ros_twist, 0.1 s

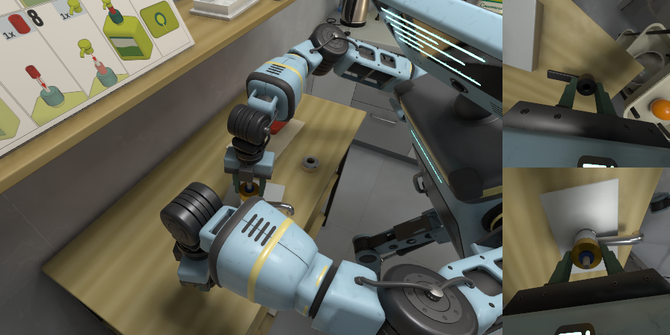R 570 1 116, 0 0 -100, -98 19 0, 51. L 649 236 130, 0 0 -100, 12 99 0, 33. Base. Camera 559 495 698, 1 -70 -71, -100 -2 0

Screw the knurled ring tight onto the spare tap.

right_twist: {linear: {x: 0.000, y: 0.000, z: 0.000}, angular: {x: 0.00, y: 0.00, z: 0.00}}
right_gripper: {position: 0.063}
left_twist: {linear: {x: 0.000, y: 0.000, z: 0.000}, angular: {x: 0.00, y: 0.00, z: 0.00}}
left_gripper: {position: 0.000}
cmd_vel: {linear: {x: 0.000, y: 0.000}, angular: {z: 0.00}}
